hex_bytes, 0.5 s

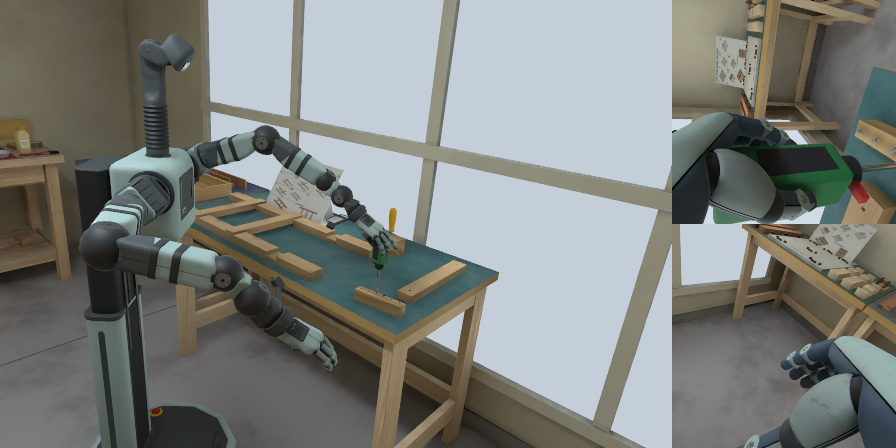R -8 596 855, 18 89 43, 92 0 -38, 77, tips 13 -5 105, 18 84 105, 3 84 106, -11 85 102. L 172 558 1386, 41 87 26, -64 7 77, 36, tips 11 -21 106, 22 -68 106, 4 -70 107, -12 -93 101. Base. Camera 766, 2 33 94, 100 -7 0

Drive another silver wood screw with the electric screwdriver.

8008008008008008000AE8008008008008008008008008008008008007E87FC7D0800800800BD9800800800800800800800800800800800800800800800
